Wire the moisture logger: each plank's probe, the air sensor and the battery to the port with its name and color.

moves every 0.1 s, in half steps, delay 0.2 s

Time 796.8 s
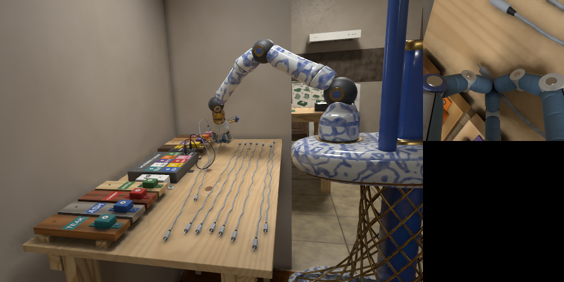C514 R510592628511584553483554418005t500489632i510504632m491504632e555488560

R501502502t500502499i495498497
Rm506498496
Ri494498496
hold
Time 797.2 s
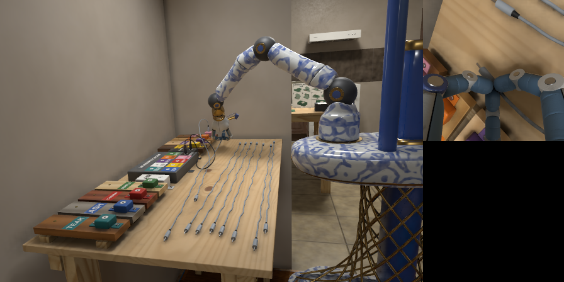C514 R510590628511584553483554418004t500491631i509504633m491504633e555487560

R498498501498504504500t500502499
R496490505492512510500
R493478511487520517500
R489468516480526526500i494498496m507498496
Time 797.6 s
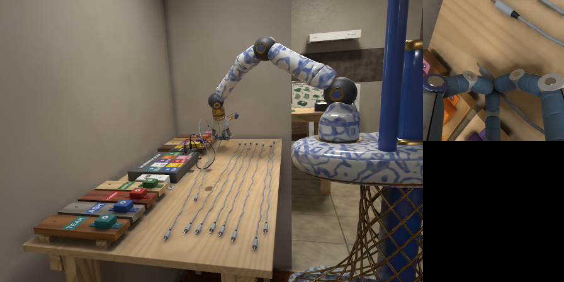C514 R510590628511584552481554418003t500491631i509504633m491504633e555487561

R487462517476532530500
R488462519475534531500t500501500i493497496
R488462519475532531500i492497495m508497495
R488462519475532531500
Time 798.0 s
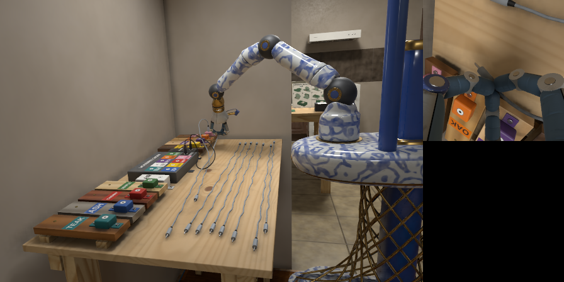C514 R507583631505592539457537418002t500492630i509504633m491504633e562485567

R489462521476534533500t500502500
R489464521476534533500
R487466522475532531500
R486466520475532531500
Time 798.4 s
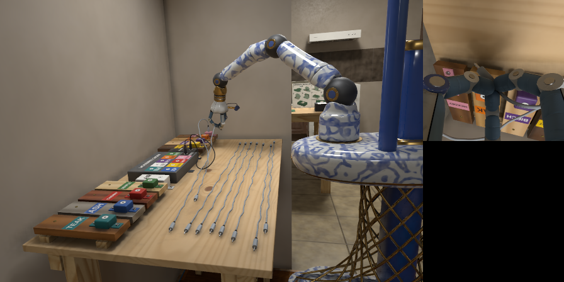C514 R504574635487597520429505430002t500493630i509504633m491504633e572485576

R486466520475534531500
R489466521476534533500
R489468521476532533500
R486468520476532530500
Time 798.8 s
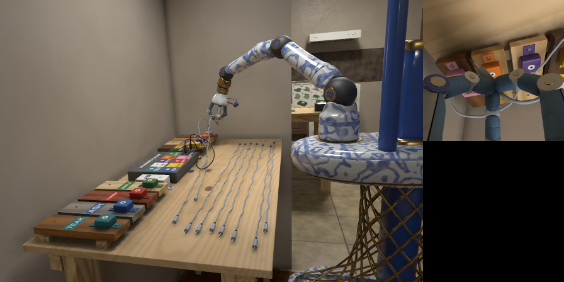C514 R501566639468594507416475452002t500493630i509504633m491504633e579486582

R485474518476530530500
R484478516478530529500
R484486516480528526500
R480496514483524522500
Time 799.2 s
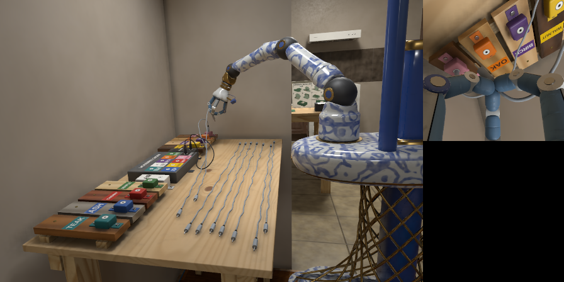C514 R497559643450587502416452476002t500493630i509504633m491504633e584487585

R477514512485518518500
R475532508491512512500
R470548504495506508500
R468556501
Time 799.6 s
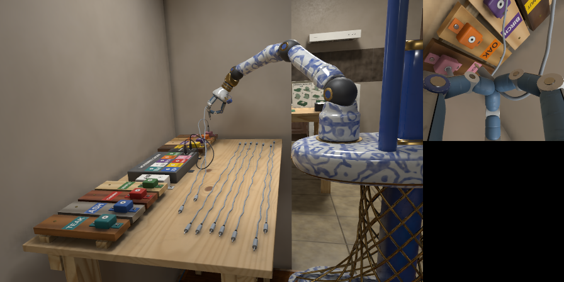C514 R493558646437578501422437498002t500493630i509504633m491504633e587490588

R472556500
R482544501
R491528501
R497514499500502500500
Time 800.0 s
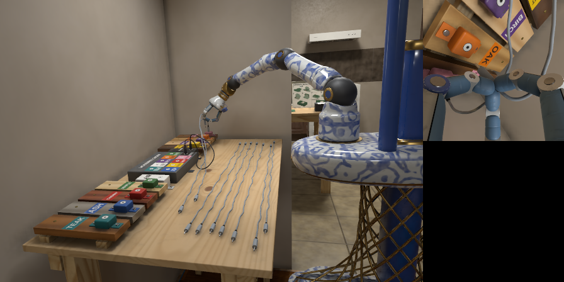C514 R486570647434575501425434502002t500493630i509504633m491504633e582501591

hold
hold
hold
R503508498499502505500
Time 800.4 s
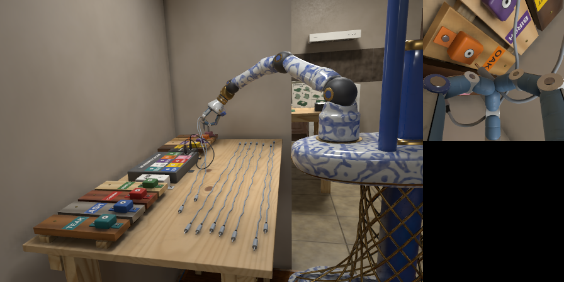C514 R485572647434575501425434502002t500493630i509504633m491504633e581501591

R507514496498504508500
R508514498496506509500
R506514499496506509500
R502514499
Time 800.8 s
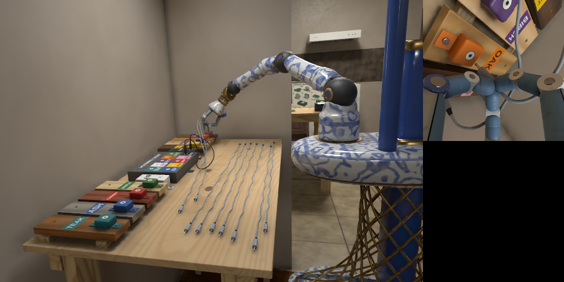C514 R486574646431573502427431504002t500493630i509504633m491504633e585501593

R498514501
R494514501
R495514503
R498510504
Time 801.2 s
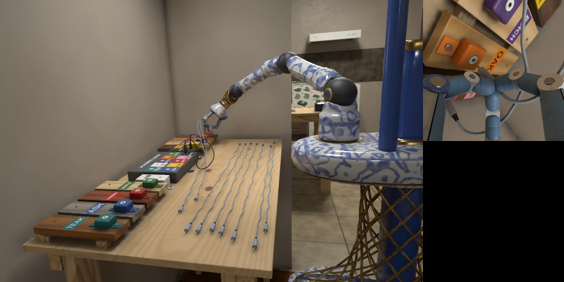C514 R486576646429571503430429507002t500493630i509504633m491504633e585503594

R499508503
R500510500
R502510499
R502508499
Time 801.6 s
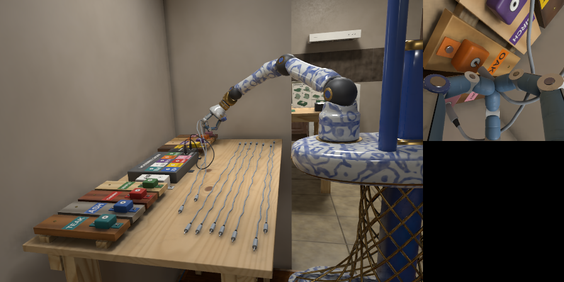C514 R485578647429571503430429507002t500493630i509504633m491504633e585505594

hold
hold
R500508500t500504497i488494491m512494491
R500512500t500508494i483491486m517491486
R498516501
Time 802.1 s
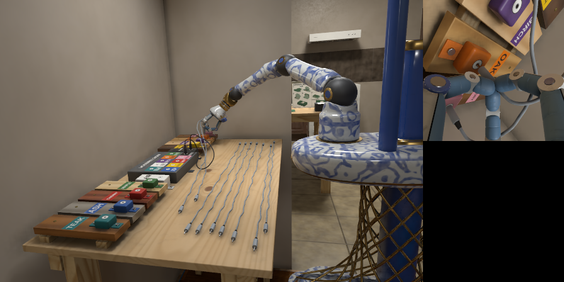C514 R485579647429570503430429507002t500493630i509504633m491504633e585505594

R498518501
R500522500m517491485
R500526500
R500530500
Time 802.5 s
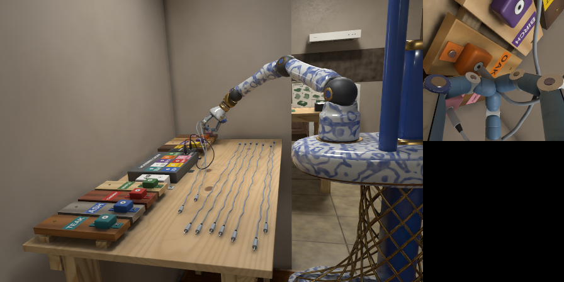C514 R485580647429570503430429507001t500494629i509505633m491504633e585506595

R499526503
R499526503
Rt500506496m517490486
R499518503
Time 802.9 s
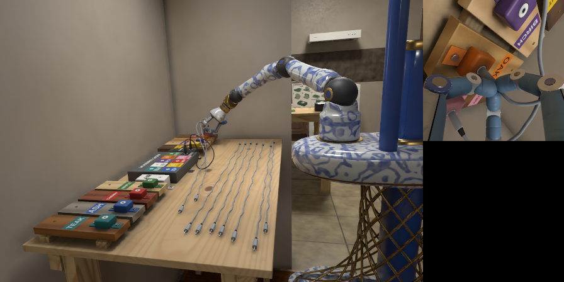C514 R485582646429570503430429506001t500495629i509505633m491505633e585507595

R499510503
R498506501i482490486
R499502503
R499500503
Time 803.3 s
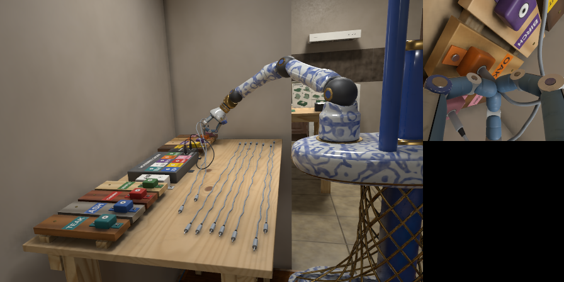C514 R485581646429570503430429507001t500495629i509505633m491505633e585506595

R499500503t500507495
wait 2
Rt500506496i484492487m515492487
Rt500498500i493497493m507497493
Rt500490502i503503498m496503498
Rt500487503i507506499m492506499
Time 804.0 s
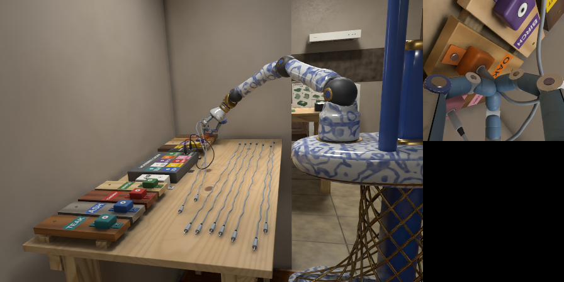C514 R485581646429571502430429507001t500494630i509504634m491504633e585506595

Rt500488503i508507500m491507500
Rt500494502
Ri503502501m498501501
hold
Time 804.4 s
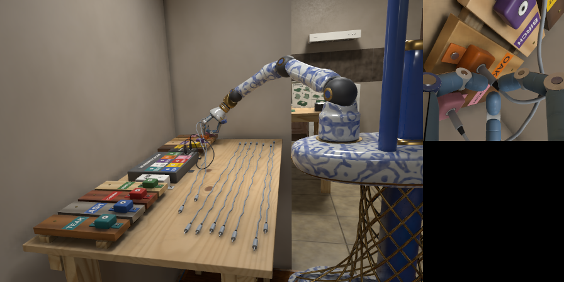C514 R485581647429571503430429507018t500482632i514508632m486508632e585506595

R504496500t500501499i499499500
R512486500t500501500
R522470498
R533458497
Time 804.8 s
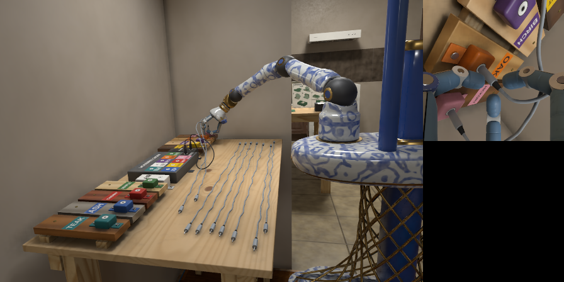C514 R486581647429571503430429507023t500480633i517510633m483510633e585506595

R543442498t500496500i503502500m496502500
R553424499
R557416490499498498500i503502500m497502500
R555422474498496497500
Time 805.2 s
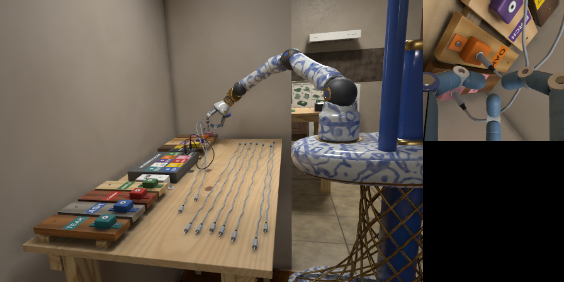C514 R492571646429570503430429507023t500480633i517510632m483510633e592497593

R545442450495494496500
R531472419493492492500
R519496395492490491500
R514510382491488489500
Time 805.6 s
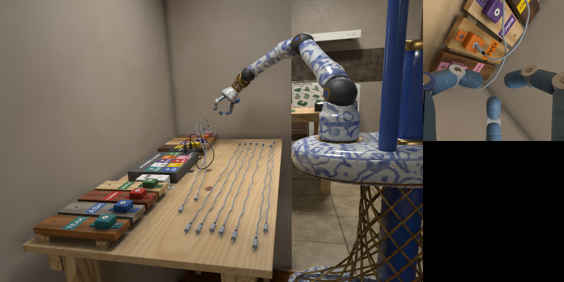C514 R505554638431572500428431506030t500477633i520511633m480512633e603479584

R511514374490488487500
R510516373490488487500
R508518372491488489500
R505520376491488489500
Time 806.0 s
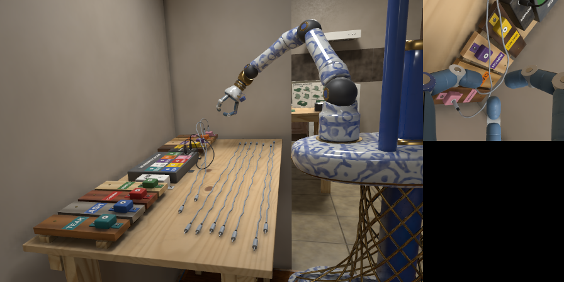C514 R508555616436576492423436505030t500477633i520511633m480512633e605470577

R501520376490486487500
R495520375490486487500
R490520378490488487500
R486522378490488487500
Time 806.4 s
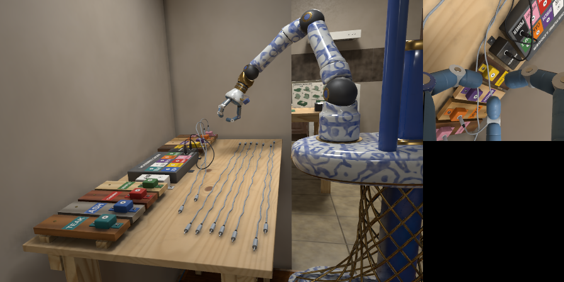C514 R509558588444581482418443501030t500477633i520511633m480512633e603463568

R481522379491488489500
R478524381491488489500
R473524381491488489500
R467526382491488489500
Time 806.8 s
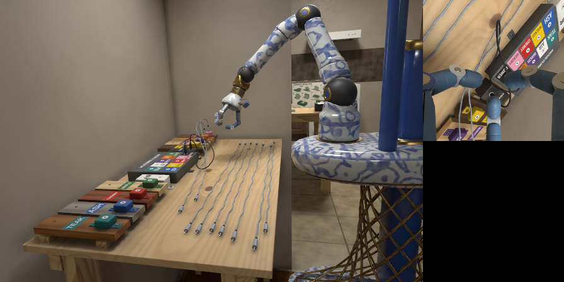C514 R506562561453584472413450498030t500477633i520511633m480512633e596461561

R464526384491488489500
R462526385491488489500
R461526384492488491500
R461526384492490491500
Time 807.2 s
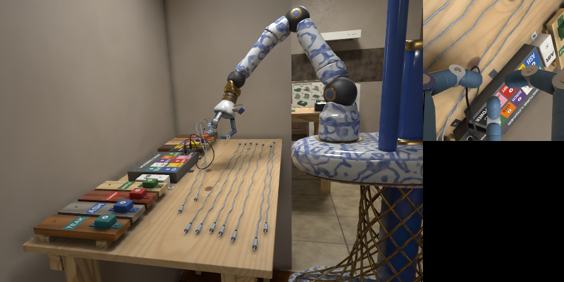C514 R499568535463585463410458493030t500477633i520511633m480512633e584462557

R464528384491490489500
R466528388492490491500
R467532398493490492500
R474536409493492492500
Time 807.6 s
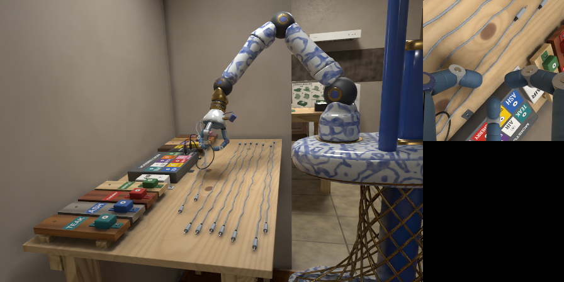C514 R491573509474586455407465487030t500477633i520511633m480512633e568468550

R480542423494494494500
R487546435495494496500
R491548442496496498500
R492550447498496497500
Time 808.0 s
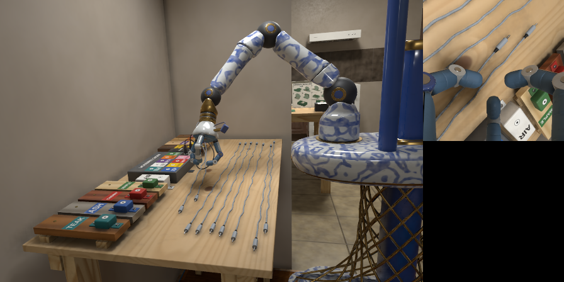C514 R486581488482585450406470483030t500477633i520511633m480512633e554477543

R494546455498496497500
R494536466
R498522480
R499510491
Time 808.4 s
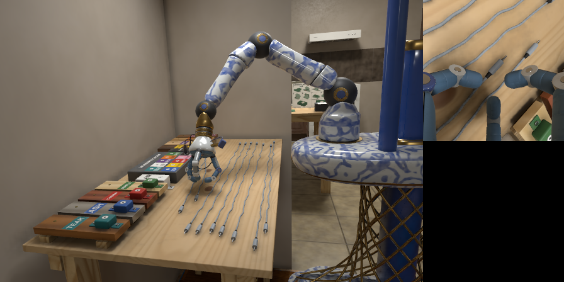C514 R484591476487584448406473480030t500477633i520511633m480512633e545486538

hold
hold
hold
hold
R497508499499496498500t500504500i498499500m502498500
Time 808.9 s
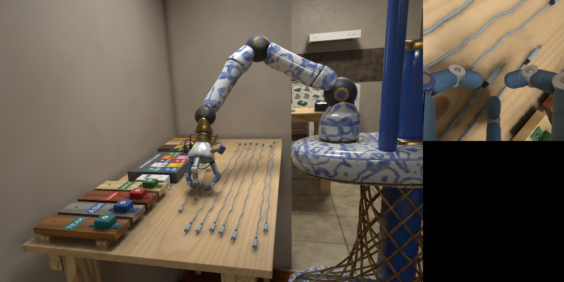C514 R483594473487584447406473480030t500477633i520511633m480512633e544488536

R495516499498492497500t500505498i496498498m504497498
R492522498498488497500t500512493i485491490m515491490
R490524499499486498500t500501499i498499499m502499499
R493524500499488498500t500507497i490494494m510495494
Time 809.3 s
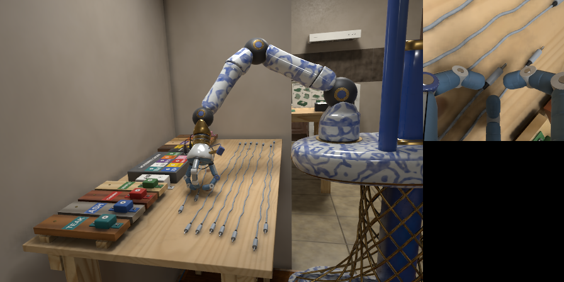C514 R483596473490584446406474476023t500481632i517510632m483510632e542490536

R496520500t500495504i506503505m494504505
R497518499500498500500m495503504
R500516500i507504505
hold
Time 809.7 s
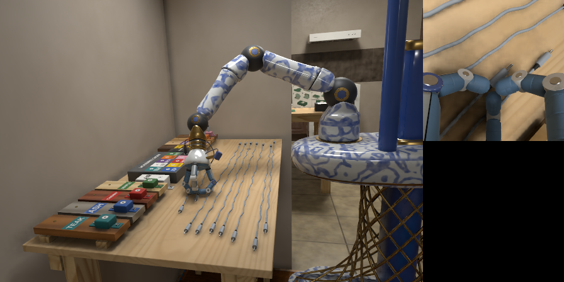C514 R481600473495584445408475470012t500485631i511506629m488507629e539496536

Rm495502503
Rt500497501m494502503
Rt500497502m493503504
Rt500502501i498499500m498500503
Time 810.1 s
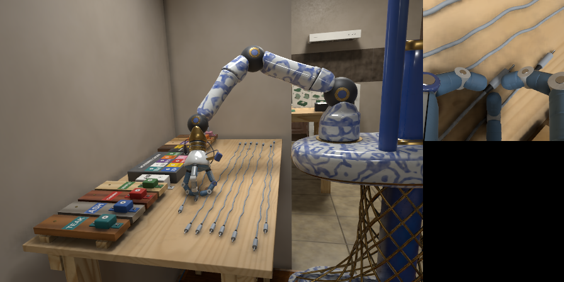C514 R482601473495584446408475470018t500483631i516509632m487508631e539497536

Rt500504501i496498500m501499502
Rt500505500i496498500m502498501
Rt500505500i496498500m503497501
Rt500505500i496498500m503497501
Rt500504500i496498500m503496500
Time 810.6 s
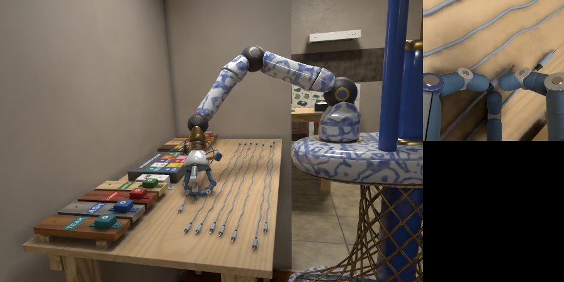C514 R481601473495584446408475470013t500486632i513508633m489508632e539497536

Rt500504500i496497500m504496500
Rt500505500i496497500m504496500
Rt500502499i498499499m502497498
Rt500505497i495497497m505495495
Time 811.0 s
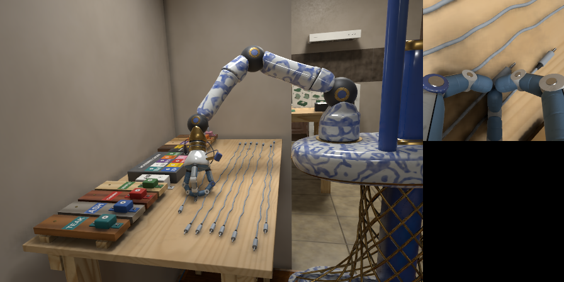C514 R481601473495584446408475470006t500490633i509505633m491507634e539497536

Rt500507495i493496495m508493493
hold
Rt500506496
R501502497
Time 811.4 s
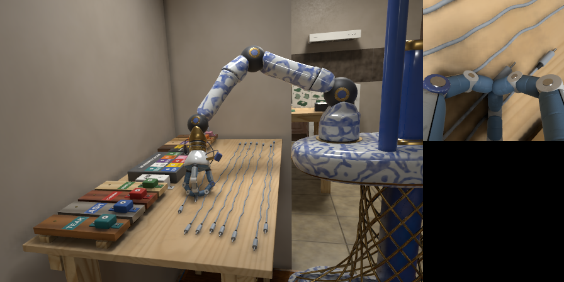C514 R481601473495584446408475470002t500491633i506503630m492507633e539497536

R501496497
R501490497
R502484499t500504497i497498499m505494496
R500478500
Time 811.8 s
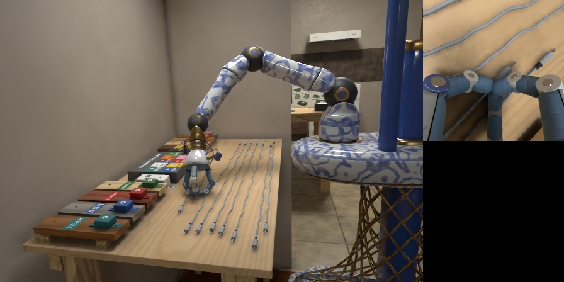C514 R481600473495584446408475470001t500491633i506503630m492507634e539496536

R500474500
R500468500t500505497
R500466500
R500480500
